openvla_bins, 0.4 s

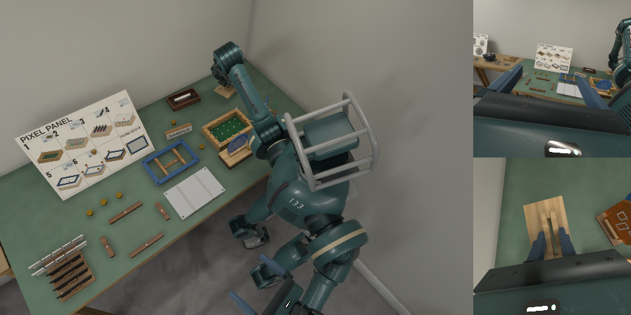R -25 -371 1463, 24 7 97, 83 51 -24, 27. L 32 292 722, -76 -54 35, 64 -54 55, 110. Base. Camera 1157, 8 -53 -85

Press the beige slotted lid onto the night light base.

118 132 108 133 98 80 1 128 128 128 128 128 128 255 128 128 128
